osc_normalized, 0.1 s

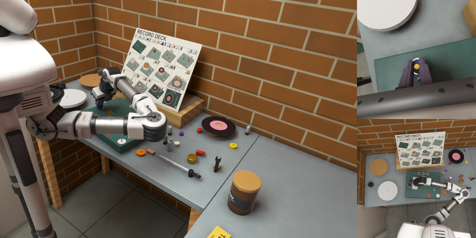R 544 236 86, -6 54 -84, 99 11 0, 12. Base. Camera 35 -829 719, 60 60 -52, 74 -67 8

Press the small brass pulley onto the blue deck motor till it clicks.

[-0.001, -0.002, 0.025, 0.000, 0.006, 0.002, 0.59, 0.000, 0.000, 0.000]
